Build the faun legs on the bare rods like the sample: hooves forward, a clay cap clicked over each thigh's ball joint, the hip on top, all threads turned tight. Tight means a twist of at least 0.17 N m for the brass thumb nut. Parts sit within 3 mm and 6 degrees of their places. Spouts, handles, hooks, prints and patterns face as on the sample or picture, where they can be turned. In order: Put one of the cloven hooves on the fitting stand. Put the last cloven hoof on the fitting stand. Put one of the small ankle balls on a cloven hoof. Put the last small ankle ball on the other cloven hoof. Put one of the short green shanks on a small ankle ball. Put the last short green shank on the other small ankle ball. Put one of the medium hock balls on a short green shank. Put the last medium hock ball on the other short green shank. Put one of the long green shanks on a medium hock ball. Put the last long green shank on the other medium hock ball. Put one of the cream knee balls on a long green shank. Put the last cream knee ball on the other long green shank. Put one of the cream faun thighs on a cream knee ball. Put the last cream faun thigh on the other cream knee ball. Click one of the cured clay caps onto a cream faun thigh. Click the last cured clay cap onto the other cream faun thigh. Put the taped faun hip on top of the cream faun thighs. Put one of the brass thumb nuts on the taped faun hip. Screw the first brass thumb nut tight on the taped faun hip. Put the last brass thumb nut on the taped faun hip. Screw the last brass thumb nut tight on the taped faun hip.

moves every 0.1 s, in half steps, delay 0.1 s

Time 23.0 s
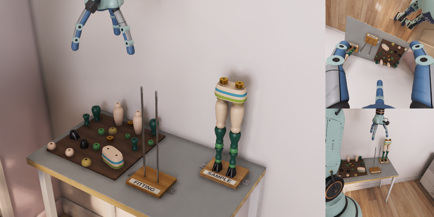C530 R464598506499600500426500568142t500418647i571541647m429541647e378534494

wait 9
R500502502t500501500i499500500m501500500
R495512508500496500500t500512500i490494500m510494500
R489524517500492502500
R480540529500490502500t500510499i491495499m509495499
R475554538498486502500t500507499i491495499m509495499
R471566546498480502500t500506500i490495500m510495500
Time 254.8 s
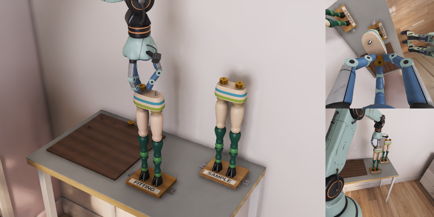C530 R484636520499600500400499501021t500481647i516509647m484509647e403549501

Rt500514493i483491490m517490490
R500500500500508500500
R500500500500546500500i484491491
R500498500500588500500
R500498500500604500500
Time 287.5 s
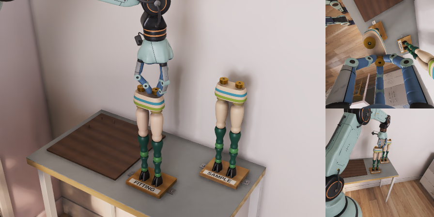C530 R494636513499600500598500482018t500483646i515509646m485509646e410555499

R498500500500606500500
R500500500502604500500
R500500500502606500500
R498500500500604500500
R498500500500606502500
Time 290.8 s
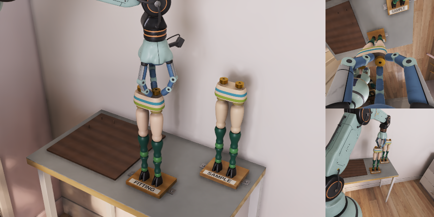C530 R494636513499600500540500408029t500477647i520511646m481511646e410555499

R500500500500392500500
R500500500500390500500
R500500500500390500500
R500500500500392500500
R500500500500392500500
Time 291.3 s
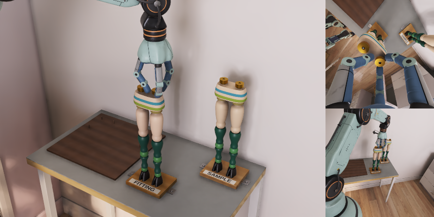C530 R494636513500600500599500488029t500477647i520511646m481511646e410555499

R500500500500392500500
R500500500500392502500
R500500500500392502500
R500500500500392500500
R500500500500392500500
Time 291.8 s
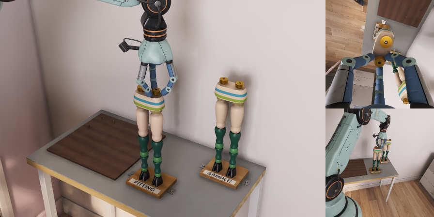C530 R494636513499600500561501579029t500477647i520511646m481511646e410555499

R500500500500390500500
R500500500500390500500
R500500500500390500500
R500500500500390500500
R500500500500390500500
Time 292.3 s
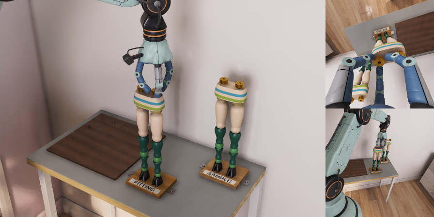C530 R494636513499600500462500593029t500477647i520511646m481511646e410555499

R500500500500392500500
R500500500500390500500
R500500500500390500500
R500500500500400500500
R500500500500438500500
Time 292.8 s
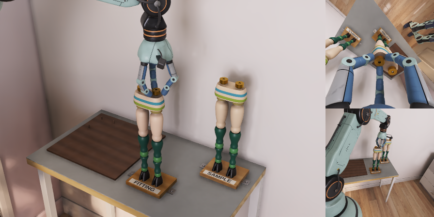C530 R494636513499600500401499517029t500477647i520511646m481511646e410555499

hold
hold
Rt500505500i496498500m504498500
hold
Rt500505500i496497500m504498500
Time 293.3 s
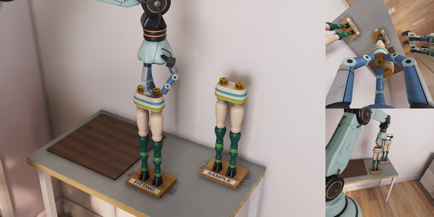C530 R494636513499600500400499507024t500480647i517510647m483510646e410555499

Rt500500499i496497500m504498500
Ri500499500m504498500
Rt500504498i496498498m503498498
Rt500511497i490494495m509495495
Rt500512496i487493493m511493493
R500500500500506500500
R498500500500546500500
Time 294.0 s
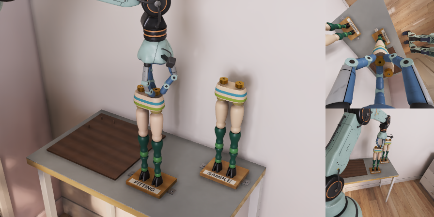C530 R494636513499600500400499509019t500482646i515509646m486508646e410555499

R498500500500588500500
R500500500500604500500t500511495i487492493m512494494
R498500500500608500500t500512495i485491492m514493493
R498500500500608500500t500513494i484490491m515492492
R498500500500610500500t500514493i483490490m516491490
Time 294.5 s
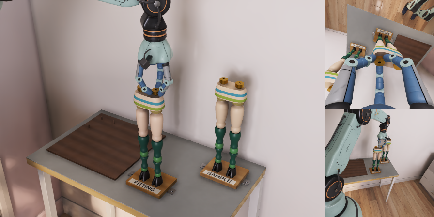C530 R494636513500600500449500586018t500482646i515509646m486508646e410555499

R498500500500612500500
R498500500500610500500
R498500500500608500500
R498498502500608500500
R498498502502610500500
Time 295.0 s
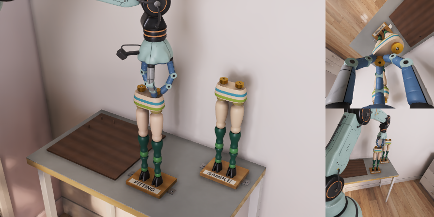C530 R494636513500600499549501587018t500483646i515509646m485508646e410555499

R498500502502610500500
R498498502500608500500
R498498502500608500500
R498498502500610500500
R500498502500610500500
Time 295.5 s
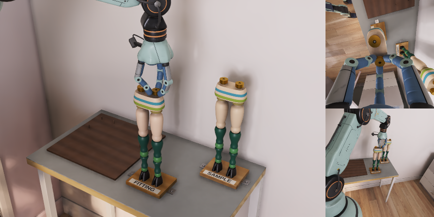C530 R494636512499600499600501502018t500483646i515509646m485508646e410555499

R500498502500610500500
R500498502500610500500
R500498502500608500500
R500498502500608500500
R500498500500610498500t500513494i484488490m517492490
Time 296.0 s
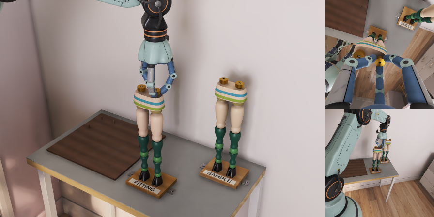C530 R494636513498600500552501415018t500483646i515509646m485508646e411555499

R500498500500608498500
R500498502500610500500
R500498500500610500500
R500498500500610500500
R500498500500610500500i482490489m516490490
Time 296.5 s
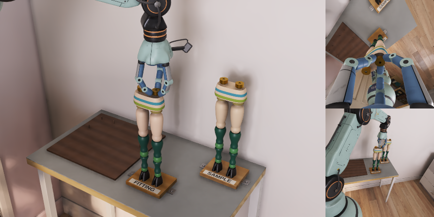C530 R494636513499600500453500412018t500483646i516507646m487510646e410555499

R500498500500610500500
R500498500500600500500i481492490m515489491
R500498500500562500500
R498498500500522500500
hold
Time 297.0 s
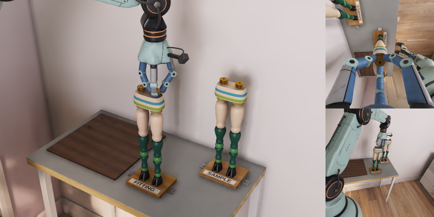C530 R494636513500600501407500463018t500482646i515508646m486509646e410555499

hold
hold
hold
Rt500507497i491495495m508495496
R500500500t500499500i500499500m501500500
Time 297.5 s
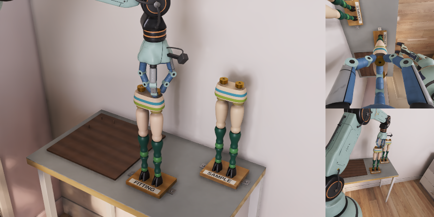C530 R494636513500600501407500463020t500482646i516509646m485508646e410555499

Rt500498500i502501500m498501500
Rt500496500i503502500m497502500
hold
Rt500499500
Rt500499500i502501500m498501500
Rm498501500
R500500500500476500500
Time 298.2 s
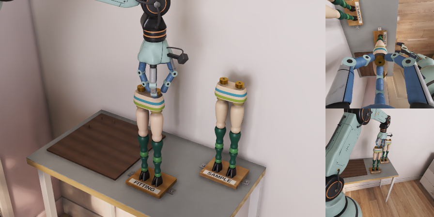C530 R494636513500600501407500463028t500478646i519511647m481511646e410555499

R500500500500432500500
R500500500500400500500
R500500500500392500500
R500500500500392500500
R500500500500390500500
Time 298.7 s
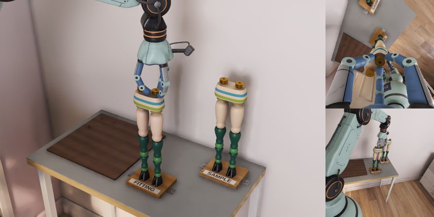C530 R494636513499600500468500405029t500477646i520512647m481511646e411555499

R500500500500392500500
R500500500500390500500
R500500500500392500500
R500500500500392500500
R500500500500392500500
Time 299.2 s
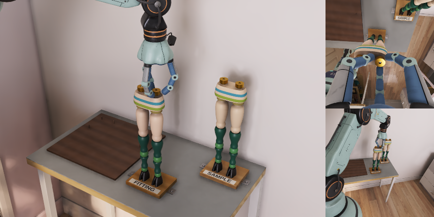C530 R494636513499600500566500425029t500477646i520512647m481511646e411555499

R500500500500390500500
R500500500500392500500
R500500500500392500500
R500500500500390500500
R500500500500390500500
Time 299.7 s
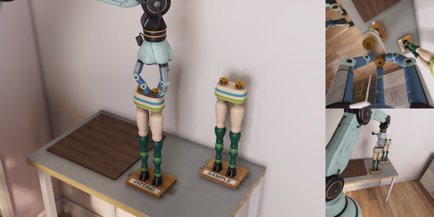C530 R494636513500600500598501518029t500477646i520512647m481511646e410555499

R500500500500390500500
R500500500500390500500
R500500500500392500500
R500500500500392500500
R500500500500392500500
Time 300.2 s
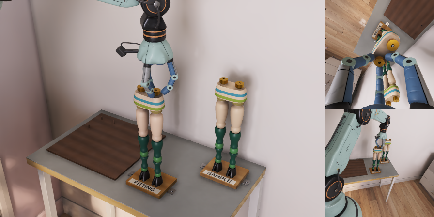C530 R494636513500600500533500594029t500477646i520512647m481511646e410555499

R500500500500392500500
R500500500500392500500
R500500500500390500500
R500500500500392500500
R500500500500392500500
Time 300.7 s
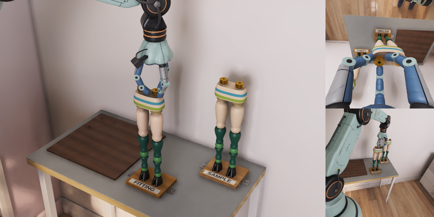C530 R494636513499600500436499577029t500477646i520512646m481511646e410555499

R500500500500392498500
R500500500500390498500
R500500500500416500500
R500500500500460500500
hold
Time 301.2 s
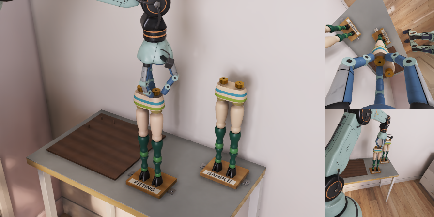C530 R494636513499600500400499507029t500477646i520512646m481511646e410555499

hold
Rt500505500i496498500m503498500
hold
Rt500505500i496498500m504498500
Rt500499500i496497500m504498500
Rt500499500i500499500m504498500
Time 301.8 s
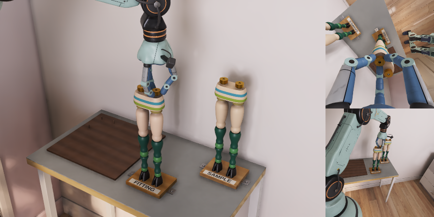C530 R494636513500600501400500507022t500481647i516510647m484509646e410555499

Rt500504498i497498498m503499498
Rt500510496i490494494m509495495
Rt500514494i484491491m514492491
R500500500500524500500
R500500500500568500500
R500498500500598500500m513491493
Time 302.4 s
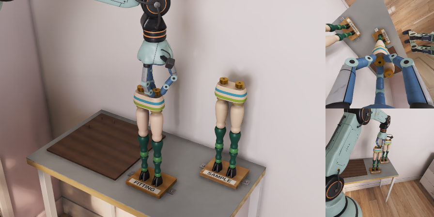C530 R494637513500600500403500522018t500483646i515509646m486509645e410555499

R500498500500608500500i485491492
R498498500500608500500t500514494i484490491m515490492
R498498500500610500500m515490491
R498500500500610502500
R498500500500608502500t500514493
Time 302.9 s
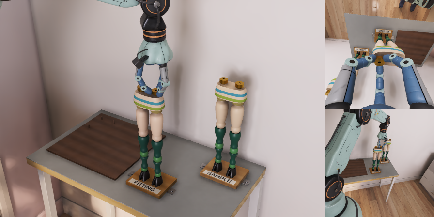C530 R494636513500600500468500595018t500482646i514509646m486509646e410555499

R498498500500610500500
R498498500500612500500
R498498500500610500500
R498498500500608500500
R498498500500610500500
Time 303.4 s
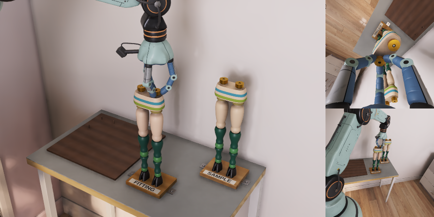C530 R494637513500600499565501576018t500483646i514509646m486509646e410555499

R498498500502610500500
R498498502502612500500
R498498502500610500500
R498498502500610500500
R498498502500610500500
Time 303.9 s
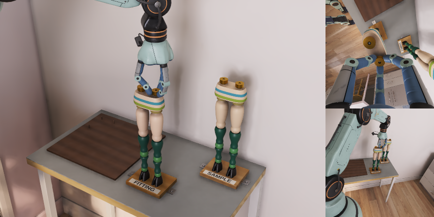C530 R494637512499600499598501481018t500483646i514509646m486509646e411555499

R498498502500608500500
R498498502500608500500
R500498502500610500500
R500498502500612500500
R500498502500608498500
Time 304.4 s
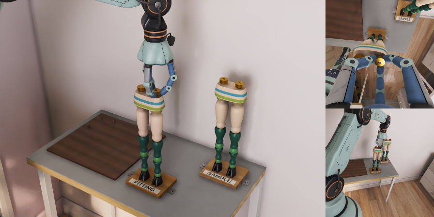C530 R494637512499600500534500406018t500483646i515509646m486509646e411555499

R500498502500610498500
R500498502500608500500
R500498502500608500500
R500498500500610500500
R500498500500608500500
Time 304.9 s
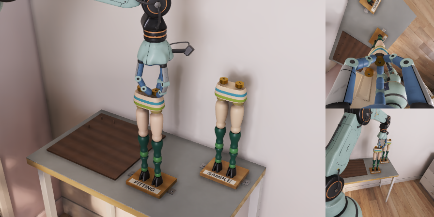C530 R494637513499600500435500424018t500483646i515509646m486509646e410555499

R500498500500584500500
R500498500500540500500
R500498500500510500500
hold
hold
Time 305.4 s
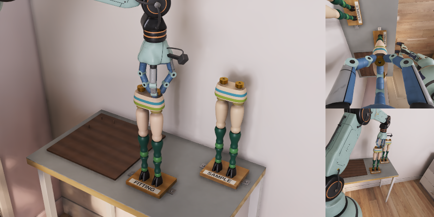C530 R494637513499600500407499463018t500483646i515509646m486509646e410555499

hold
Rm514489491
R500496500
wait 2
Rt500507497i492495496m507494496
Rt500499500i499500500m501500500
R500498500t500498500i502501500m498501500
Rt500496500i503502500m497502500
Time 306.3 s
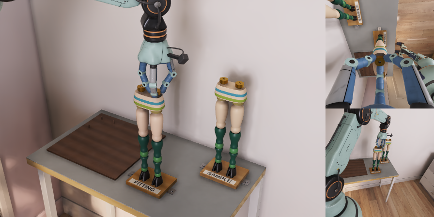C530 R494636513499600500407499463022t500481646i516510647m485510646e410555499

hold
hold
Ri501500500m498500500
Rt500499500i501500500m498500500
R500500500500476500500i501500500
R500500500500432500500i501500500
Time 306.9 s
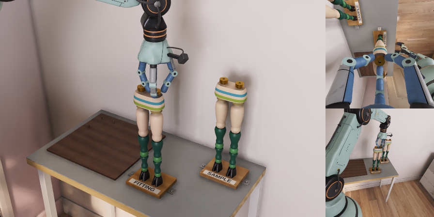C530 R494636513499600500410500456028t500478646i519511647m481511646e410555499

R500500500500400500500
R500500500500392500500m499500500
R500500500500392500500
R500500500500392500500
R500500500500392500500
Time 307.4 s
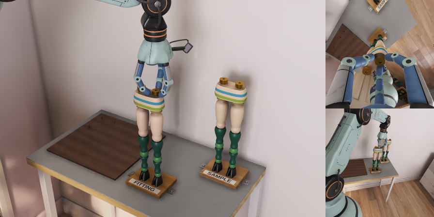C530 R494636513499600500488500401029t500477646i519511647m480511646e411555499

R500500500500390500500
R500500500500390500500
R500500500502390500500
R500500500502392500500
R500500500500392500500
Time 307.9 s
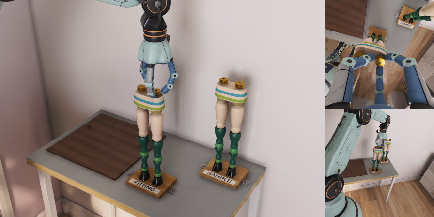C530 R494636513499600500580501440029t500477646i519511647m480511646e410555499

R500500500500392500500
R500500500500392500500
R500500500500390500500
R500500500500392500500
R500500500500392500500
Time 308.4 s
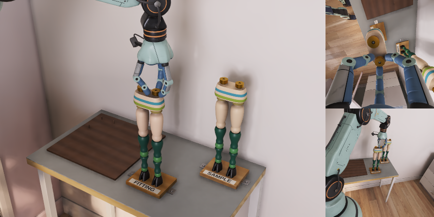C530 R494636513499600500592501539029t500477646i519511647m480511646e410555499

R500500500500392500500
R500500500500392500500
R500500500500390500500
R500500500500390500500
R500500500500390500500
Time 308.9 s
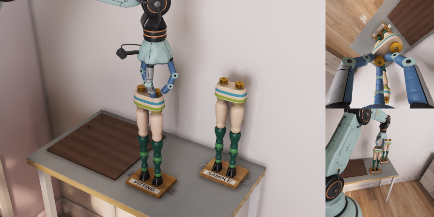C530 R494636513499600500514500599029t500477646i519511647m480511646e410555499

R500500500500390498500
R500500500500392498500
R500500500500392500500
R500500500500392500500
R500500500500390500500
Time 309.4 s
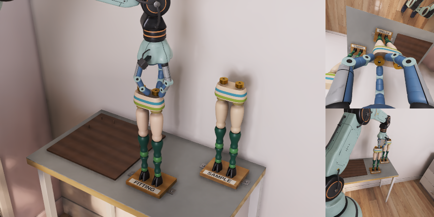C530 R494636513500600500421499561029t500477646i519511647m480511646e410555499

R500500500500392500500
R500500500500418500500
R500500500500460500500
hold
hold
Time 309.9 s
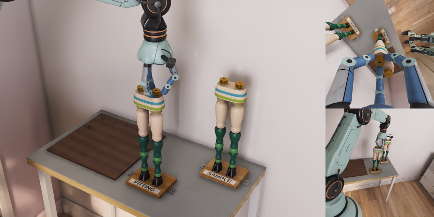C530 R494636513499600500400499507029t500477646i519511647m480511646e410555499

Rt500505500i496497500m504498500
hold
Rt500505500i496497500m504498500
Rt500499500i499500500m504498500
Rm504498500
Rt500502499i498499499m501500500
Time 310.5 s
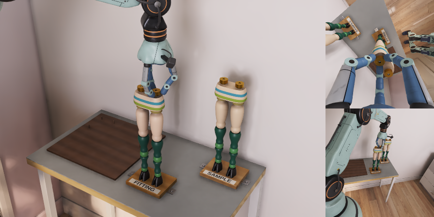C530 R494636513499600500400499507022t500480647i517510647m485509647e410555499

Rt500508497i491495496m506497496
Rt500512495i486492493m511494493
R500500500500524500500i486492493m512493494
R500500500500568500500m512493494
R500500500500598500500i486494493
R500500500500608500500t500511495i485494492m512492493
R498500500500608500500t500512495i483493491m514491492
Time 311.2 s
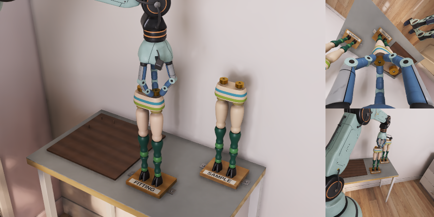C530 R494636513499600500419499558019t500482646i516508646m486509646e410555499

R498498500500608500500t500514494i482492490m516490491
R500498500500610500500m517490490
R500500500500610500500
R500500500500610500500i482492490
R500498500500610502500
